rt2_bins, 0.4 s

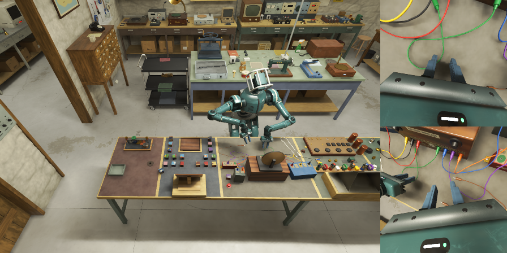R 438 -214 998, 39 26 -88, 31 -94 -14, 31. L 454 -6 868, 30 -8 -95, -26 -97 0, 31. Base. Camera 1552 -1057 2500, -69 16 -71, 25 97 -2

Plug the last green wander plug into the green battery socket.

0 157 123 164 131 132 75 182 129 128 121 128 128 128 182 128 128 128
